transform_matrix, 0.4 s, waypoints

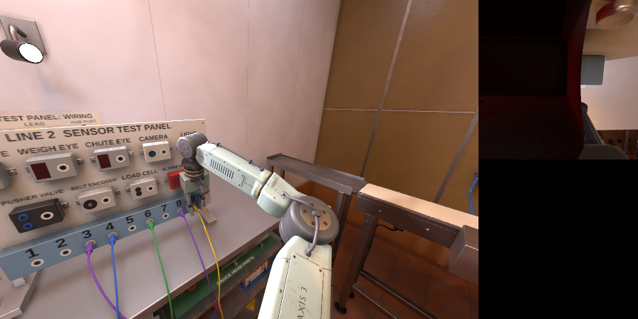R 767 -77 994, 17 4 -99, 25 -97 0, 29. Base. Head -22 19. Camera 242 -36 1354, 87 -36 -33, -38 -92 0
matrix: 0.955 0.246 0.168 0.767 0.243 -0.969 0.038 -0.077 0.172 0.005 -0.985 0.994; gripper: 0.029
base: 0.000 0.000 0.000
head: -0.391 0.338

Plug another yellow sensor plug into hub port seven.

matrix: 0.955 0.246 0.167 0.757 0.243 -0.969 0.038 -0.079 0.172 0.004 -0.985 1.010
